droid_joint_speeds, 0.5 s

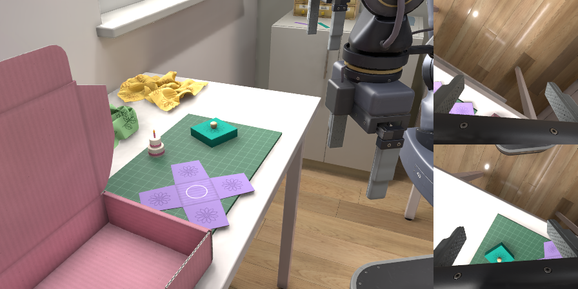R joints -16 11 6 85 -20 91 24, 408 -174 1022, 0 0 -100, 0 100 0, 110. L joints -14 25 -1 78 -19 82 17, 495 184 955, 0 0 -100, 0 100 0, 110. Torso joints 368. Base. Camera 726 580 1236, -11 -85 -51, -99 14 -2

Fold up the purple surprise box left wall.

[0.00, -0.01, 0.00, 0.01, 0.00, 0.00, 0.00, 0.00, 0.00, -0.01, 0.00, 0.01, 0.00, 0.00, 0.01, 0.00, 0.000, 0.182, 0.124, -0.004]
